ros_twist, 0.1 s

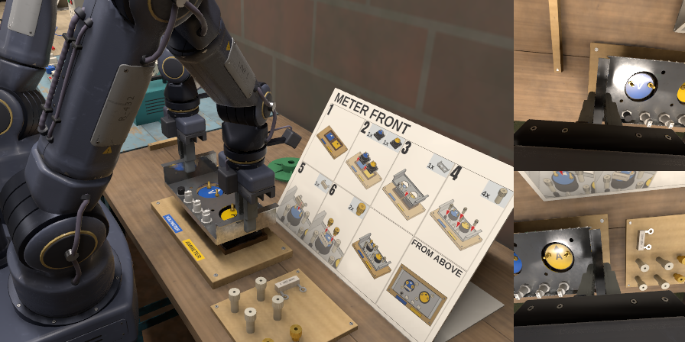R 364 -168 101, 0 0 -100, 0 -100 0, 14. L 365 81 101, 0 0 -100, 0 -100 0, 14. Base. Camera 15 -777 595, 45 74 -49, 85 -52 0

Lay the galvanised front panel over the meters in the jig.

right_twist: {linear: {x: 0.003, y: 0.002, z: -0.045}, angular: {x: 0.00, y: 0.00, z: 0.00}}
right_gripper: {position: 0.000}
left_twist: {linear: {x: -0.005, y: 0.002, z: -0.056}, angular: {x: 0.00, y: 0.00, z: 0.00}}
left_gripper: {position: 0.000}
cmd_vel: {linear: {x: 0.000, y: 0.000}, angular: {z: 0.00}}
